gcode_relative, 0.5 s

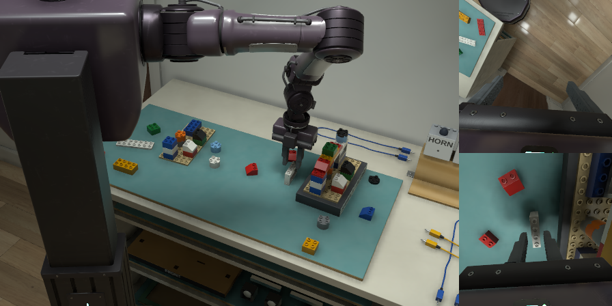R 239 -501 72, 0 0 -100, -49 -87 0, 27. L 432 352 456, 0 0 -100, 0 100 0, 110. Base. Camera -922 -262 991, 80 -5 -60, -5 -100 1

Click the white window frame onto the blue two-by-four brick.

T1 G91 G1 X1.0 Y-0.2 Z-30.4
